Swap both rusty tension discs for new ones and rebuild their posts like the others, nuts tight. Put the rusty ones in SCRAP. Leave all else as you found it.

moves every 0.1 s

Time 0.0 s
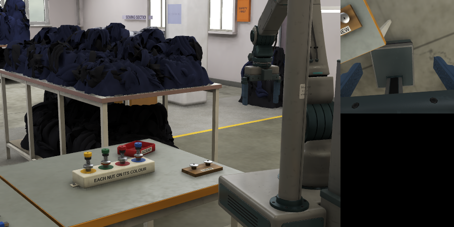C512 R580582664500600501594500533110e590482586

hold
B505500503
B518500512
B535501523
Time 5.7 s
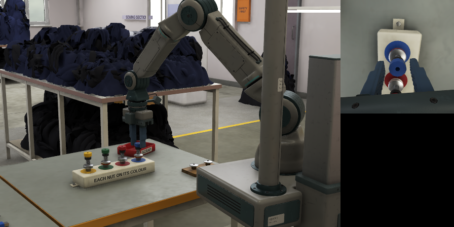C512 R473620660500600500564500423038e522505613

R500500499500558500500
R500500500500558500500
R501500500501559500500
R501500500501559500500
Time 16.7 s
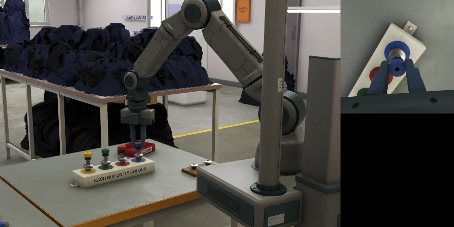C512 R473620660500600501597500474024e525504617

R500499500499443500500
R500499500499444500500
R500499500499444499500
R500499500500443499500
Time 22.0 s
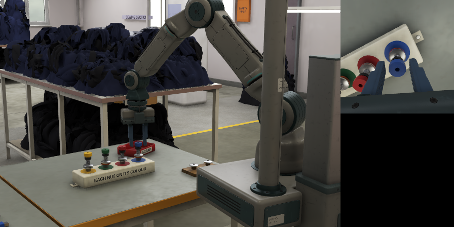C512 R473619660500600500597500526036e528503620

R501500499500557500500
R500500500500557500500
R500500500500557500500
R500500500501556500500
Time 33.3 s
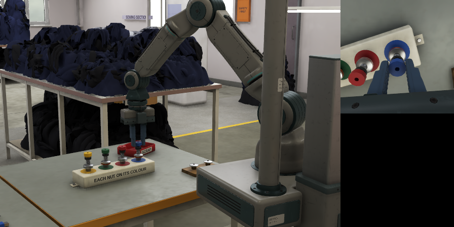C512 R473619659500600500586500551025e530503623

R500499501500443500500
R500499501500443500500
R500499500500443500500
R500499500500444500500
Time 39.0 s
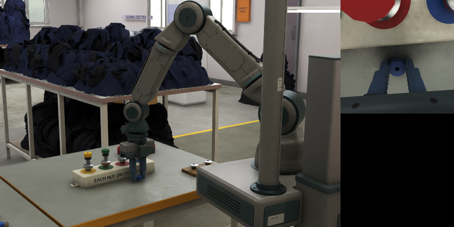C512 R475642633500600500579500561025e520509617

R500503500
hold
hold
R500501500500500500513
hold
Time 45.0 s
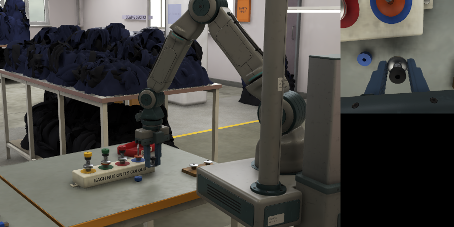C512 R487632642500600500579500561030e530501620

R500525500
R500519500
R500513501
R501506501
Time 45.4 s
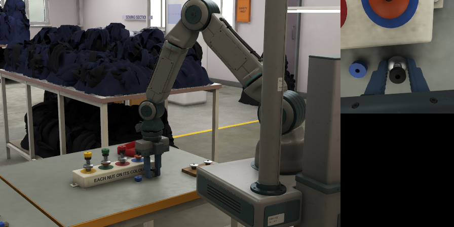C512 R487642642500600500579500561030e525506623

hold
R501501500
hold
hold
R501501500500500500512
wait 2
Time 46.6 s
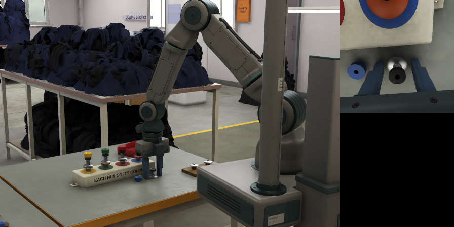C512 R487642642500600500579500561042e525506623

R499482502
R496468506
R488462515e519486499
R479468527
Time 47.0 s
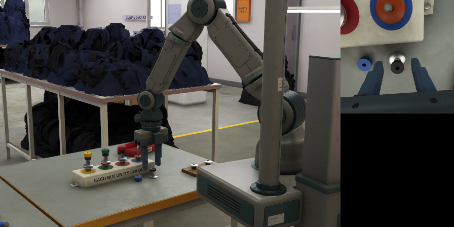C512 R485631645500600500579500561042e531501621

R473481535
R473493536
R479502528
R488509517
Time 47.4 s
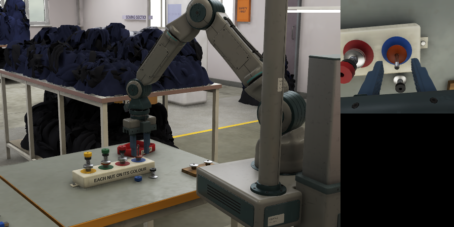C512 R475627658500600500579500561042e529506627

R495511506
hold
hold
hold
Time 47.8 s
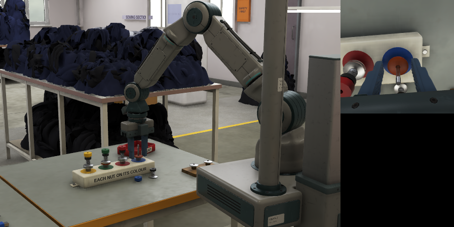C512 R473630659500600500579500561042e527508628

R500500500500500500460
R500500500500500500460
R500500500500500500460
R500500500
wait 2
R500490500
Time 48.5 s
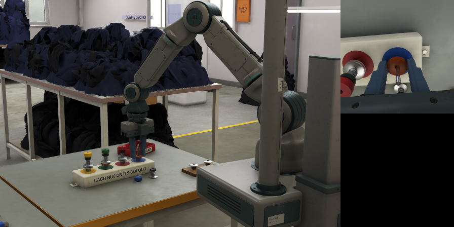C512 R473630659500600500579500561030e527508628

R500479500
R500466500
R500461501
R500467508
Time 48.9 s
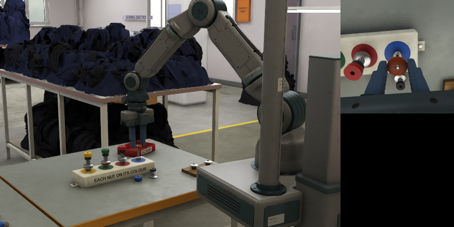C512 R473618660500600500579500562030e532503625

R500480516501500501500
R499492531
R498497543502501501500
R498500552502501501500
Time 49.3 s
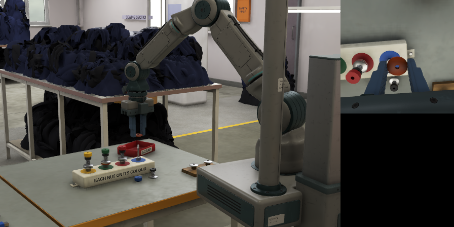C512 R472613671499600502579500561030e533504629

R498501553502500501500
R498500553502500502500
R498500554
R498500554502500501500
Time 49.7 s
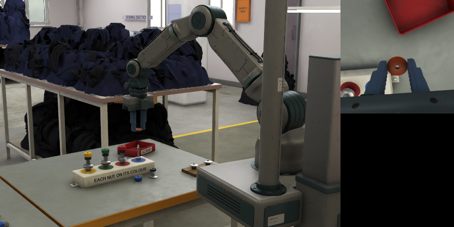C512 R471613692497600504579500561030e532512639

R497501553502500501500
R497506552502500502500
R498513549
R499526539502500501500
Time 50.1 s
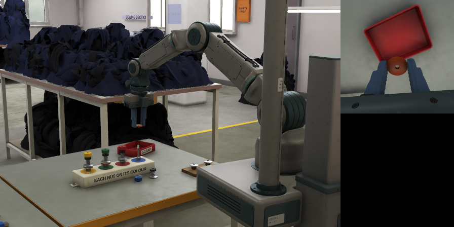C512 R470615713495600505579500561030e530526650

R499536527502500501500
R499535514502500501500
R499527506502500502500
R500514501
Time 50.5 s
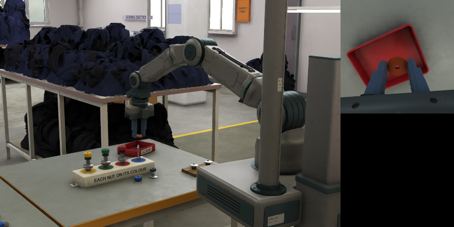C512 R469628721494600508579500561030e528537655

hold
hold
R500500500
hold
R500503499
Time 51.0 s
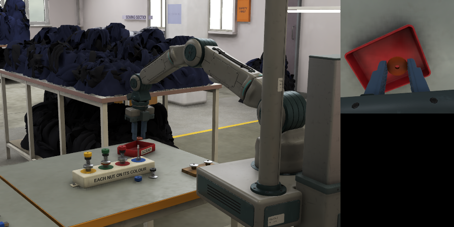C512 R469630721493599508579500561030e528537655

R501507498500500499500
R501515497499500499500
R501524498499499499500
R500526500
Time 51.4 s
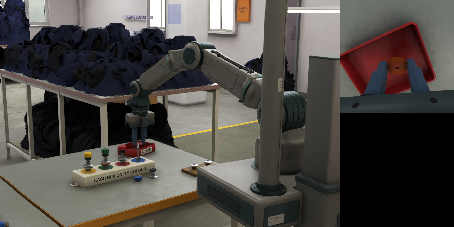C512 R470637720495600507579500562030e527540656

R500520500
R500511500
hold
hold
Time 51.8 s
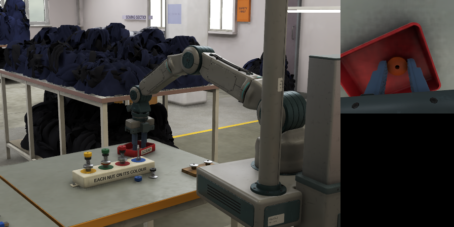C512 R470641720494600507579500562030e526544657

hold
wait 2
R500500500500500500510
R500500500500500500508
hold
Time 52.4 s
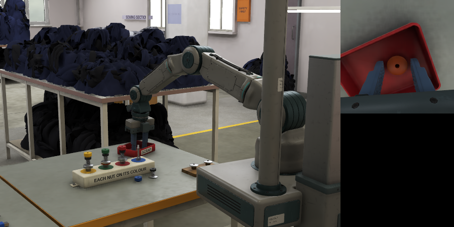C512 R470641720494600507579500562038e526544657

hold
R500499500
R500495500
R500489500
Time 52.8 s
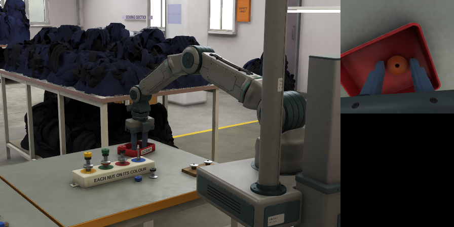C512 R470640720494600507579500562038e526543657

R500482500
R501478499500500500504
R504475494499500499500
R510476487
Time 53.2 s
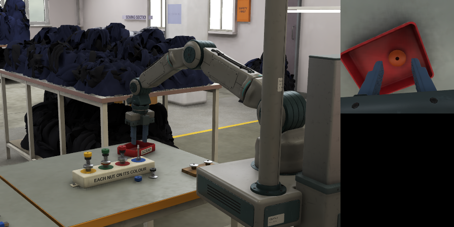C512 R470633720494600507579500562042e528538655

R519483476
R528493466499500499500
R534499459498500499500
R535500457
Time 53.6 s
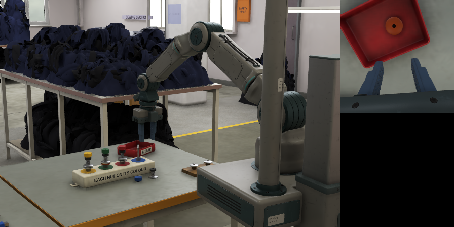C512 R480628707496600506579500562042e533522649

R535500456498500499500
R535500456
R534500456
R535500456499500499500
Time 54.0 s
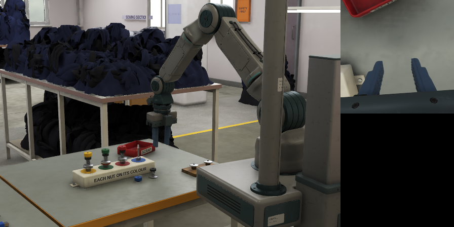C512 R495628690496600505579500562042e541508641

R535500456498500498500
R535500457
R534500457498500499500
R534500456498500499500
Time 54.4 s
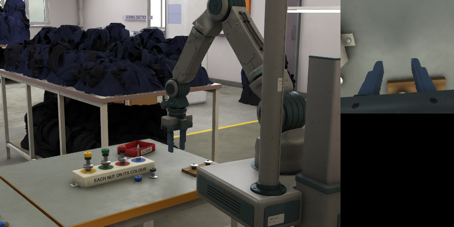C512 R509628673498600503579500561042e547499633

R533500458
R530501462499500499500
R522503472498500499500
R513506483
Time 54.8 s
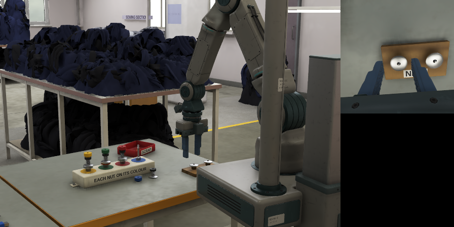C512 R521628658499600501579500561042e552493626

R505506494499500499500
R502503498
hold
hold
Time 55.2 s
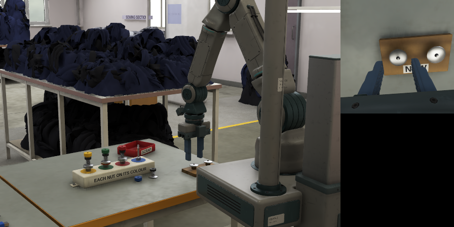C512 R523630656500600500579500561042e551493626

hold
R500506502
R500513503
R500517502
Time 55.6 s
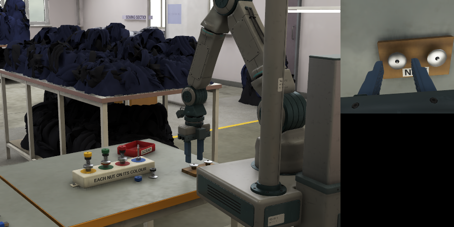C512 R523633657500600500579500561042e550495628

R500516501
R500510500
R500504500
hold
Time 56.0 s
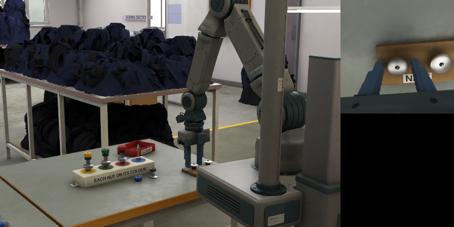C512 R523637657500600500579500561042e547497631

R501500500500500500460
R500500500500500500460
R500500500500500500469
hold
hold
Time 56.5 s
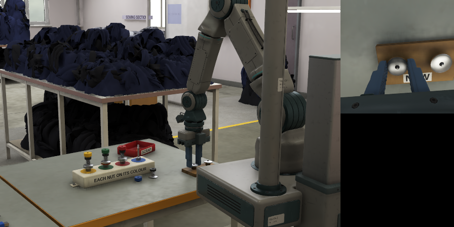C512 R523637657500600500579500562030e547497631

hold
R500495500
R500488500
R500474500
R497462500
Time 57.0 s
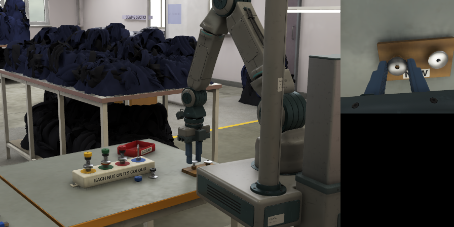C512 R523632657500600500579500561030e550494628

R487457501
R476460502
R462472504
R453484504
